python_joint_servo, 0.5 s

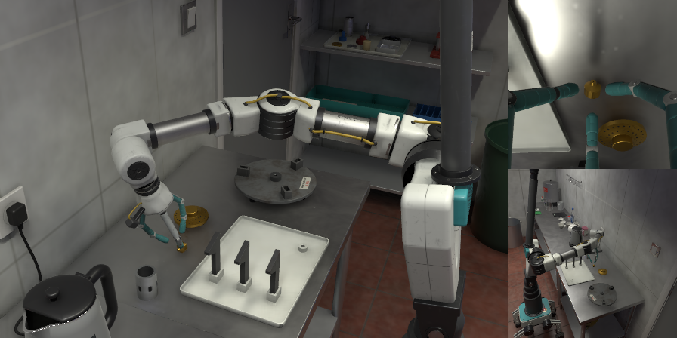R joints 108 -4 -104 45 -86 105 -96, 647 33 55, -8 -37 -93, 80 -58 16, 38, tips 0 -25 199, 22 13 199, -22 13 199. Torso joints 211. Base. Camera 37 989 897, 34 -80 -50, -92 -40 2
arm.servo_j([1.887, -0.070, -1.811, 0.793, -1.500, 1.825, -1.669])
arm.gripper.move(0.038)
arm.move_thumb(0.000, -0.025, 0.199)
arm.move_index(0.022, 0.013, 0.199)
arm.move_middle(-0.022, 0.013, 0.199)
torso.move(0.211)
base.move(0.000, 0.000, 0.000)

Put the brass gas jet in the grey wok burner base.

arm.servo_j([1.878, -0.082, -1.837, 0.782, -1.514, 1.846, -1.598])
arm.move_thumb(0.000, -0.026, 0.200)
